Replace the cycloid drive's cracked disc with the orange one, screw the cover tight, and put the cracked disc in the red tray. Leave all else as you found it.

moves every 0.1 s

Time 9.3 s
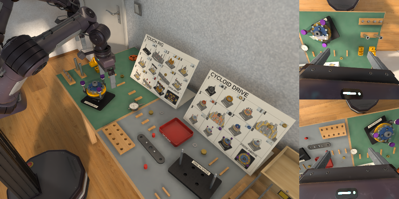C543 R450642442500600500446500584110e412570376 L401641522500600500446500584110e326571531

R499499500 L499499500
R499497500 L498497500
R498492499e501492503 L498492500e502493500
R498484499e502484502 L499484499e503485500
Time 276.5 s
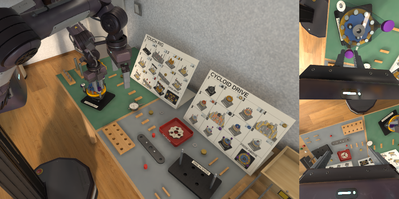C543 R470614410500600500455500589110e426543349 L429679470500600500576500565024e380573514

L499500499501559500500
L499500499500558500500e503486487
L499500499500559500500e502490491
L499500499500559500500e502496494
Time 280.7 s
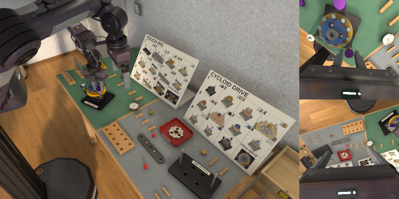C543 R470614409500600500455500589110e426543349 L429680470500600500599500487031e379584518

L498500500500441500500e501500499
L499498500500441500500e502498497
L498499500500441500500e501501499
L498499500500442500500e500499500
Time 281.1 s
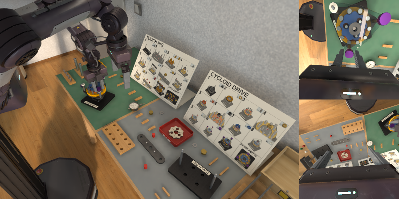C543 R470615409500600500455500589110e426543349 L429680470500600500572500570031e379583518

L498500500500442500500e501503500
L499500500500441500500e501500499
L498500500500445500469e501500499
L499499500500466500500
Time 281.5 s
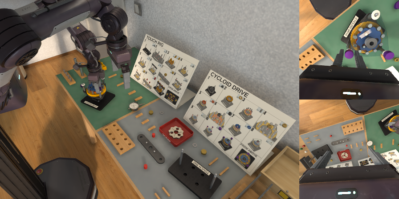C543 R471615409500600500455500589110e426543349 L428680470500600500493500600031e380583518

hold
hold
L498499500500500499500
hold
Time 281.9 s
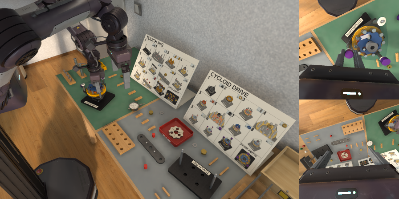C543 R471615410500600500455500589110e426543349 L429680470500600500483500599025e379583518

hold
hold
L498499499500525500500
L498499500500550500500e502488494
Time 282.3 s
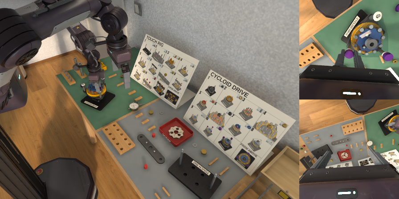C543 R471615410500600500455500589110e426543349 L429680470500600500508500600024e379583518

L498499500500558500500
L499499500501559500500
L499499500501559500500e503485491
L499499499500559500500
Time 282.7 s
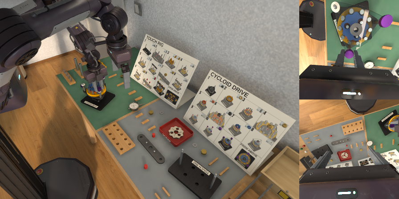C543 R470614410500600500455500589110e426543349 L429680470500600500583500556024e380576515

L499499499500559500500e503485489
L499499499500559500500
L499499499500558500500
L499499499500558499500e503485487
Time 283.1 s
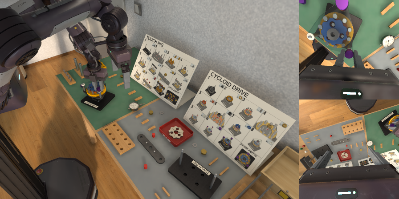C543 R470615410500600500455500589110e426543349 L429680470500600500595500470024e380570511

L499499499500559499500e502490491
L499499499500559500500
L499499499500559500500e502501498
L498499499500559499500e501505502
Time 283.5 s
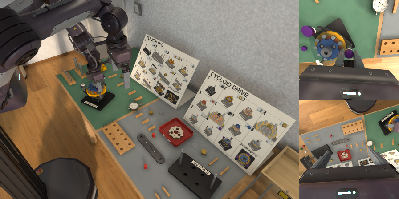C543 R470615409500600500455500589110e426543349 L429680470500600500546500411024e381566508

L498499499500559500500e501502500
L498499499500558500500e502502499
L498499499500558500500e501502500
L498499499500559500500e501501499
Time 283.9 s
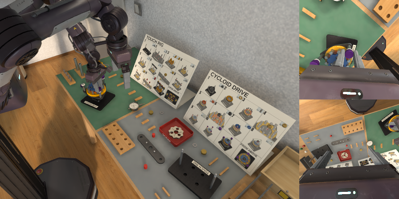C543 R471615409500600500455500589110e426543348 L429680470500600500460500409024e381566509

L498499499500559500500e501502500
L498499499500559500500
L498499499500559500500e502500498
L498499499500558500500e501505502
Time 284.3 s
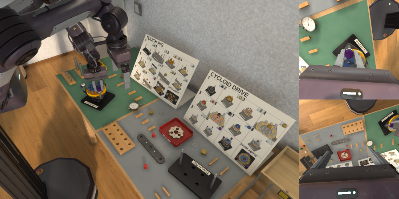C543 R471615409500600500455500589110e426543348 L429680470500600500401500486024e381566508

L498499499500558500500e501502500
L498499499500554500514
L498499499500534500507
L498499499500512500500
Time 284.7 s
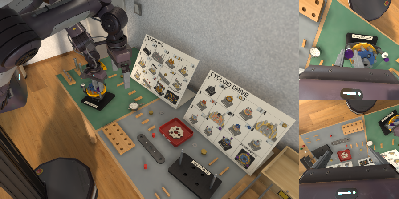C543 R470615409500600500455500589110e426543349 L429680470500600500412500547024e381564507

hold
hold
hold
hold
hold
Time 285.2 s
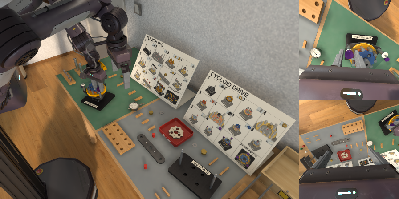C543 R470615409500600500455500589110e426543349 L428680469500600500412500548031e381564507

L499500501500475500500
L499499501500450500500
L499499500500442499500
L500500500500442499500
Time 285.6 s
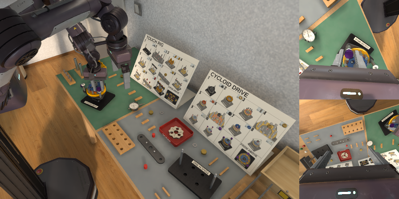C543 R471615409500600500455500589110e426543349 L429680470500600500401500490031e381569511

L499500500500442500500
L499499501500441500500e500514507
L499499501500441499500
L499500500500442499500
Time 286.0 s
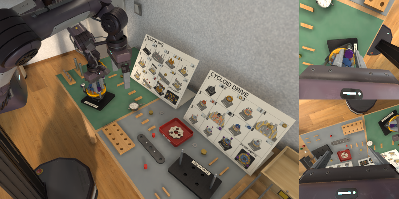C543 R471615409500600500455500589110e426544349 L429680470500600500446500416031e380576515

L499500500499442500500
L499499501499441500500e500514505
L499499501500441500500
L498499500500441500500e500510503
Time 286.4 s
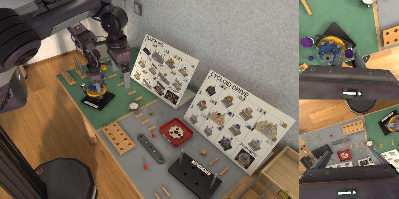C543 R471615410500600500455500589110e426543349 L429680470500600500532500405031e380582518

L498500500500442500500e500503501
L498500500500442500500e501500499
L498499500500441500500e502498497
L498499500500441500500e501500499
